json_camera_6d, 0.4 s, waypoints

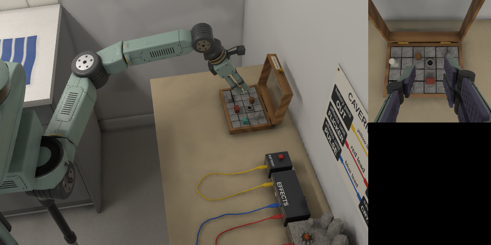R 191 -136 1454, 55 50 67, 13 75 -65, 40. Camera 1976, -6 -66 -75
{"arm": {"position": [0.191, -0.136, 1.454], "rotation": [0.824, -0.446, -0.348, 0.127, 0.745, -0.655], "gripper": 0.040}}

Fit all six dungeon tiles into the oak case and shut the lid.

{"arm": {"position": [0.245, -0.191, 1.412], "rotation": [0.788, -0.477, -0.390, 0.126, 0.745, -0.656], "gripper": 0.040}}
